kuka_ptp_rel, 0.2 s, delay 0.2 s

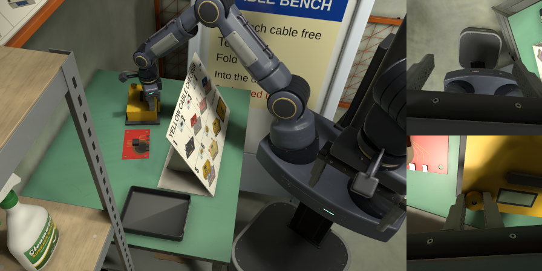R joints 71 32 0 83 -9 46 -35, 208 -665 81, 0 0 -100, -52 -86 0, 23. L joints -32 25 3 55 -19 111 30, 437 91 510, 0 0 -100, 0 -100 0, 110. Torso joints 577. Base. Camera 828 98 987, -52 -42 -74, -66 75 4

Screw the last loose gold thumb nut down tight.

R: PTP_REL {A1 -4.28, A2 0.29, A3 -5.99, A4 0.27, A5 3.88, A6 -0.49, A7 20.89}
R: GRIP(0.0)
L: PTP_REL {A1 -0.02, A2 0.05, A3 0.00, A4 -0.05, A5 -0.01, A6 0.02, A7 0.01}
